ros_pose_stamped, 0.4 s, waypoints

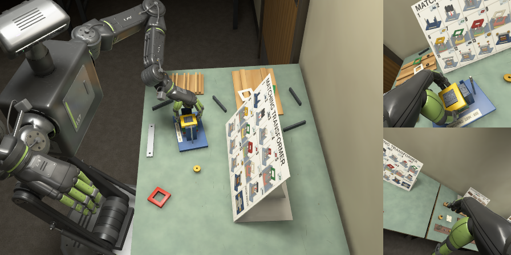R 286 -400 500, 0 0 -100, 100 0 0, 96, tips 15 -12 123, 21 106 124, 4 106 125, -13 107 122, -28 104 102. L 380 199 81, 8 -21 -97, -94 -35 0, 56, tips 15 -10 125, 24 -80 125, 6 -80 126, -10 -43 55, -22 -41 51. Base. Camera 673 -770 1234, -18 62 -77, 98 21 -6
right_pose: {position: {x: 0.2862, y: -0.3997, z: 0.4997}, orientation: {x: -0.707, y: -0.707, z: 0.000, w: 0.001}}
right_gripper: {position: 0.0960}
right_thumb: {thumb_x: 0.0150, thumb_y: -0.0121, thumb_z: 0.1231}
right_index: {index_x: 0.0211, index_y: 0.1057, index_z: 0.1242}
right_middle: {middle_x: 0.0040, middle_y: 0.1063, middle_z: 0.1253}
right_ring: {ring_x: -0.0125, ring_y: 0.1067, ring_z: 0.1216}
right_little: {little_x: -0.0282, little_y: 0.1044, little_z: 0.1022}
left_pose: {position: {x: 0.3803, y: 0.1988, z: 0.0807}, orientation: {x: 0.817, y: -0.566, z: 0.095, w: 0.065}}
left_gripper: {position: 0.0556}
left_thumb: {thumb_x: 0.0154, thumb_y: -0.0097, thumb_z: 0.1245}
left_index: {index_x: 0.0241, index_y: -0.0803, index_z: 0.1251}
left_middle: {middle_x: 0.0059, middle_y: -0.0802, middle_z: 0.1256}
left_ring: {ring_x: -0.0099, ring_y: -0.0433, ring_z: 0.0555}
left_little: {little_x: -0.0216, little_y: -0.0415, little_z: 0.0508}
base: {forward: 0.0000, left: 0.0000, turn_left: 0.000}

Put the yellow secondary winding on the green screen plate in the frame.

right_pose: {position: {x: 0.2854, y: -0.4003, z: 0.4997}, orientation: {x: -0.707, y: -0.707, z: 0.000, w: 0.001}}
right_thumb: {thumb_x: 0.0149, thumb_y: -0.0120, thumb_z: 0.1231}
right_index: {index_x: 0.0211, index_y: 0.1056, index_z: 0.1243}
left_pose: {position: {x: 0.3800, y: 0.1983, z: 0.0643}, orientation: {x: 0.817, y: -0.565, z: 0.095, w: 0.065}}
left_gripper: {position: 0.0414}
left_thumb: {thumb_x: 0.0152, thumb_y: -0.0126, thumb_z: 0.1245}
left_index: {index_x: 0.0241, index_y: -0.0792, index_z: 0.1251}
left_middle: {middle_x: 0.0058, middle_y: -0.0782, middle_z: 0.1256}
left_ring: {ring_x: -0.0100, ring_y: -0.0436, ring_z: 0.0553}
left_little: {little_x: -0.0212, little_y: -0.0415, little_z: 0.0508}
base: {forward: 0.0001, left: 0.0000, turn_left: 0.000}
